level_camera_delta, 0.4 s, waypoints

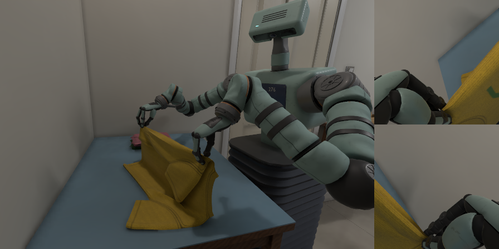R -177 200 741, -30 93 -22, -76 -37 -54, 0, tips 13 30 105, 18 40 105, 2 40 104. L 45 199 432, -4 100 -2, 87 5 50, 0, tips 13 -30 105, 19 -42 106, 4 -41 105. Base. Camera 371, 1 25 97, 100 -4 0

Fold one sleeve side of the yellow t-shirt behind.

R522526515499500501500t505535480i496476486m502490493 L522527515500499500500t505462478i496525485m500512492 B500500500
